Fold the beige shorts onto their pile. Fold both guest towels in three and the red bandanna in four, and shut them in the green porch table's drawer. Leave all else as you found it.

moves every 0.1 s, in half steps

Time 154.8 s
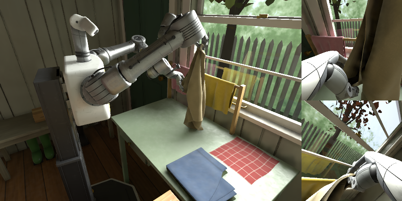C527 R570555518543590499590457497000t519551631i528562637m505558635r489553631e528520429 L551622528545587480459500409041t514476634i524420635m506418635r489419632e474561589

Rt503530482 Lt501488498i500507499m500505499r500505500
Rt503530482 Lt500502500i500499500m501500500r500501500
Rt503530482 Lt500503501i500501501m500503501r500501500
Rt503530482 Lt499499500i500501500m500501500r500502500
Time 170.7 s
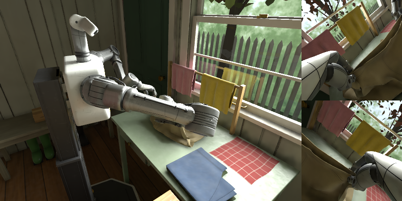C527 R539660491519597516574476563000t519553631i528563637m506559635r489552631e538593386 L496660558523597506405523478000t520445629i522432637m505440634r489443632e418585620

R449590465508500491500t503530482 L444590467503500487500t502476485e489600485
R449590465508498491500t503530482 L446588465502500488500t502476485e487596481
R450584466509498489500t503530482 L450582469502500488500t502476485e484588479
R455576470511500491500t503530482 L453576472503502487500t502476485e482578477
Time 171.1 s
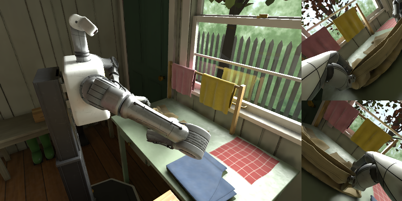C527 R528679484526594521571466562000t519553631i528563637m506559635r489552631e530612381 L485679551532595508408533478000t520445629i522432637m505440634r489443632e415606616

R462564474509500492500t503530482 L461564475503502487500t502476485e485566477
R471552478508500491500t503530482 L469550482502500488500t502476485e488552480
R482530487505500494500t503530482 L481530489501500493500t502476485
R491510495t503530482 Lt502476485
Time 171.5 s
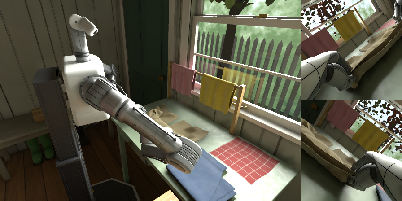C527 R522690480532591527569459560000t519553631i528563637m507559635r489552631e524622378 L479690547539591509411541480000t520445629i522432637m505440634r489443632e412618612

Rt503530482 Lt502476485
Rt503530482 Lt502476485
Rt503530482 Lt502476485
Rt503530482 Lt502476485
Rt503530482 Lt502476485
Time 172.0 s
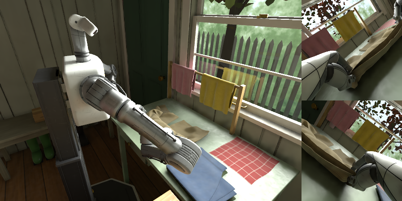C527 R522690480531591527569459560000t519553631i528563637m507559635r489552631e524622378 L479690547539591509411540480000t520445629i522432637m505440634r489443632e412618612

Rt503530482 Lt502476485
Rt503530482 Lt502476485
Rt503530482 Lt502476485 B498500500
Rt503530482 Lt502476485 B490498500
Rt503530482 Lt502476485 B476495500
Rt503530482 Lt502476485 B462493500
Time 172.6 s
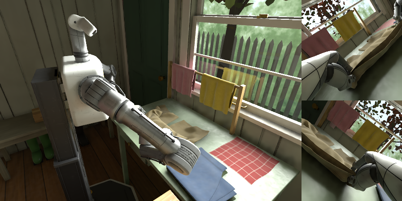C527 R519691478531591526569459560000t519553631i528563637m507559635r489552631e519622376 L476691545539592509411540480000t520445629i522432637m505440634r489443632e408618609

Rt503530482 Lt502476485 B451491500
Rt503530482 Lt502476485 B445490501
Rt503530482 Lt502476485 B443489501
Rt503530482 Lt502476485 B446490500
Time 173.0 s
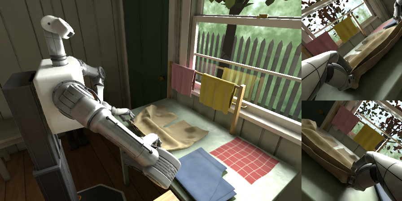C527 R498690465531591527569459560000t519553631i528563637m507559635r489552631e500622363 L455690531539591509411541480000t520445629i522432637m505440634r489443632e388618596

Rt503530482 Lt502476485 B454492500
Rt503530482 Lt502476485 B466494500
Rt503530482 Lt502476485 B480496500
Rt503530482 Lt502476485
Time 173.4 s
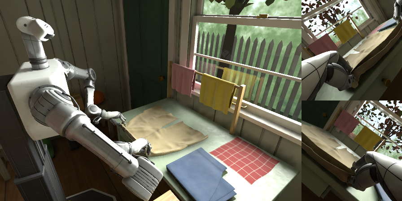C527 R485690456532591527569459560000t519553631i528563637m507559635r489552631e487622355 L442690522540591510411541480000t520445629i522432637m505440634r489443632e375618588

Rt503530482 Lt502476485
Rt503530482 Lt502476485
Rt503530482 Lt502476485
Rt503530482 Lt502476485
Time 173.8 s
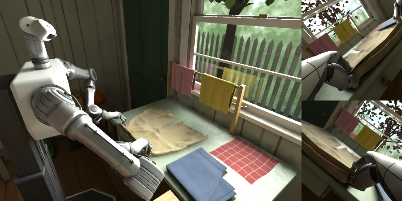C527 R486690457531591527569459560000t519553631i528563637m507559635r489552631e487622355 L443691523539592509411540480000t520445629i522432637m505440634r489443632e375618588

Rt503530482 Lt502476485
Rt503530482 Lt502476485
Rt503530482 Lt502476485
Rt503530482 Lt502476485
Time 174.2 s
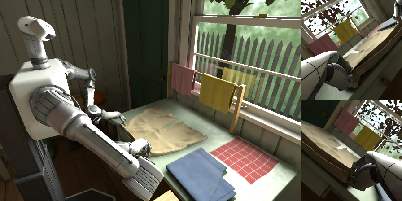C527 R485690457531591527569459560000t519553631i528563637m507559635r489552631e487622354 L442690523539591509411540480000t520445629i522432637m505440634r489443632e375618588

Rt503530482 Lt502476485
Rt503530482 Lt502476485
R497500497504500495500t503530482 Lt502476485
R497504495509500489500t503530482 Lt502476485
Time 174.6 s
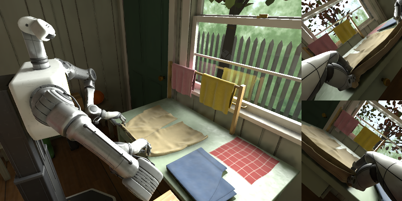C527 R485690457533590528568456559000t519553631i528563637m507559635r489552631e487623354 L442690523539591509411540480000t520445629i522432637m505440634r489443632e375618588

R497506495514500486500t503530482 Lt502476485
R497508495516500484500t503530482 Lt502476485
R497510495514500483500t503530482 Lt502476485
R498512496514500483500t503530482e487520503 Lt502476485
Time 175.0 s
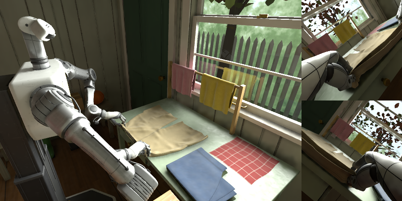C527 R485692456543582537562443554000t519553631i529563637m507559635r489552631e482628353 L442690523539591509411540480000t520445629i523432637m505440634r489443632e375618588

R498510496516500484500t503529482 Lt502476485
R498510496513500485500t503529482 Lt502476485
R498508496509500489500t502524486i492475489m499489495r500501500 Lt502476485
R500502497t500508496i494486494m500495497r500505500 Lt502476485
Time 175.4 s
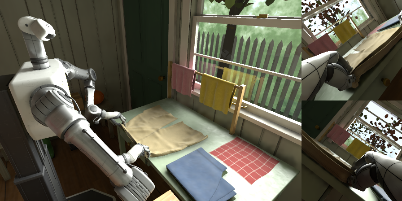C527 R485694456551574544556433549000t519552631i529563637m506559635r489553631e480632353 L442690523539591509411540480000t520445629i523432637m505440634r489443632e375618588

Rt498491503i496496498m500501500r500509500 Lt502476485
Rt498487503i497499498m500503500r500508500 Lt502476485
Rt498487503i498497498m500503500r500505500 Lt502476485
Rt498492502i498498499m500501500r500501500 Lt502476485
